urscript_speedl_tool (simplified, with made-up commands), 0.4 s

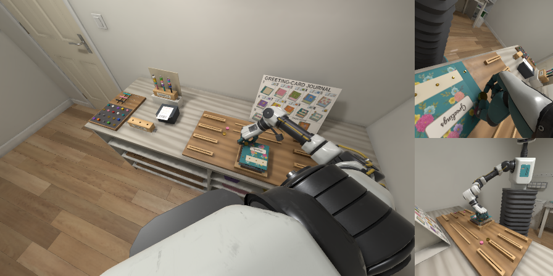R 211 649 411, 0 100 0, -99 0 -11, 9, tips 17 30 106, 18 64 108, 6 46 63, -10 43 56, -22 42 51. Base. Head -25 55. Camera 733, 0 82 57, 100 0 0

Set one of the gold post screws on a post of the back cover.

speedl(in_tool([0.000, -0.009, -0.001, 0.01, 0.01, 1.25]), a=5)
rq_move(255)
set_thumb([0.000, 0.000, 0.000])
set_index([0.000, 0.000, 0.000])
set_middle([0.000, 0.000, 0.000])
set_ring([-0.001, 0.003, 0.001])
set_little([0.000, 0.000, 0.000])
set_base([0.000, 0.000, 0.000])
set_head([0.00, 0.00])
